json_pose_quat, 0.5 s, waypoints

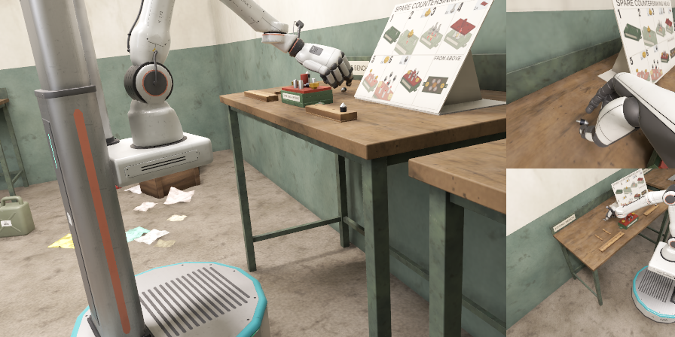R 718 -110 895, 58 11 -81, 24 -97 3, 15, tips 21 40 177, 26 92 178, 6 62 106, -14 57 93, -30 56 84. Base. Camera -375 -1227 1058, 50 82 -28, 83 -55 -11
{"arm": {"position": [0.718, -0.110, 0.895], "rotation": [0.022, -0.943, -0.119, -0.309], "gripper": 0.015, "thumb": [0.021, 0.040, 0.177], "index": [0.026, 0.092, 0.178], "middle": [0.006, 0.062, 0.106], "ring": [-0.014, 0.057, 0.093], "little": [-0.030, 0.056, 0.084]}, "base": [0.000, 0.000, 0.000]}

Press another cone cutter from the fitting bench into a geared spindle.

{"arm": {"position": [0.731, -0.107, 0.877], "rotation": [0.022, -0.943, -0.121, -0.310], "index": [0.026, 0.093, 0.178], "middle": [0.004, 0.062, 0.106], "ring": [-0.014, 0.057, 0.094], "little": [-0.029, 0.056, 0.084]}}
